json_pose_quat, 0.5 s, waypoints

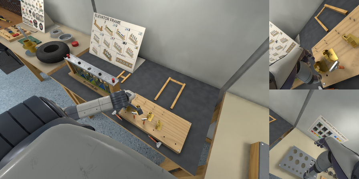R 392 -470 556, 0 0 -100, 100 0 0, 96, tips 15 -12 123, 21 106 124, 4 106 125, -13 107 122, -28 104 102. L 400 284 76, -5 20 -98, -100 -8 4, 37, tips 15 -11 124, 15 -82 126, 7 -44 74, -10 -40 66, -21 -40 59. Base. Camera 112 42 699, 51 34 -79, 56 -83 0
{"right": {"position": [0.392, -0.470, 0.556], "rotation": [0.000, -0.707, -0.707, 0.000], "gripper": 0.096, "thumb": [0.015, -0.012, 0.123], "index": [0.021, 0.106, 0.124], "middle": [0.004, 0.106, 0.125], "ring": [-0.013, 0.107, 0.122], "little": [-0.028, 0.104, 0.102]}, "left": {"position": [0.400, 0.284, 0.076], "rotation": [0.057, -0.730, 0.676, 0.088], "gripper": 0.037, "thumb": [0.015, -0.011, 0.124], "index": [0.015, -0.082, 0.126], "middle": [0.007, -0.044, 0.074], "ring": [-0.010, -0.040, 0.066], "little": [-0.021, -0.040, 0.059]}, "base": [0.000, 0.000, 0.000]}

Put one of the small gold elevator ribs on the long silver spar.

{"left": {"position": [0.400, 0.287, 0.050], "rotation": [0.061, -0.730, 0.676, 0.084], "index": [0.015, -0.083, 0.126], "middle": [0.007, -0.043, 0.074], "little": [-0.022, -0.040, 0.058]}}
